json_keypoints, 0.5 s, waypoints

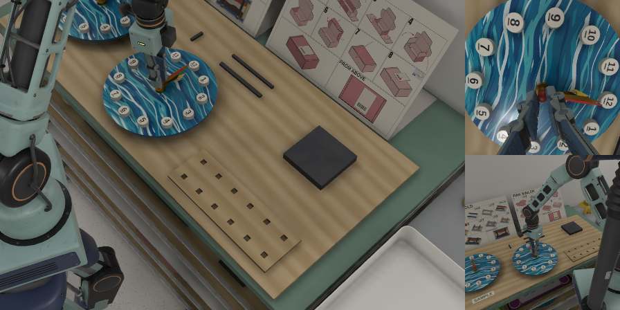R 361 326 90, -1 -1 -100, 70 72 -1, 14. Base. Camera 187 -651 1192, 20 53 -83, 94 -35 0
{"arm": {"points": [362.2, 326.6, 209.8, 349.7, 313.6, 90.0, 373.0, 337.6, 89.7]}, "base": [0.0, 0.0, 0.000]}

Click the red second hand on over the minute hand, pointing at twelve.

{"arm": {"points": [360.8, 325.6, 193.8, 353.3, 317.7, 73.9, 367.3, 332.2, 73.7]}, "base": [0.1, 0.1, 0.000]}
